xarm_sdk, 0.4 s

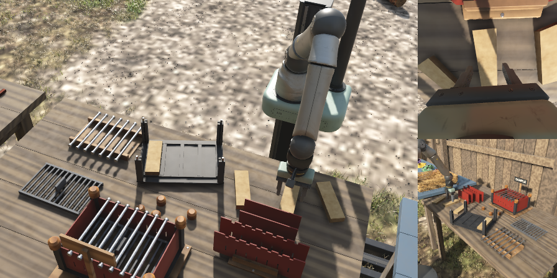R 512 119 54, 0 0 -100, 6 -100 0, 68. Base. Camera 1513 185 1189, -69 -25 -68, -37 93 3
arm.set_servo_cartesian([511.8, 119.0, 53.7, 179.9, 0.2, 3.6])
arm.set_gripper_position(523)
base.move(0.0, 0.0, 0.0)

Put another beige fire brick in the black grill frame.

arm.set_servo_cartesian([511.8, 118.8, 42.0, 179.9, 0.1, 3.6])
base.move(0.0, -0.1, 0.0)
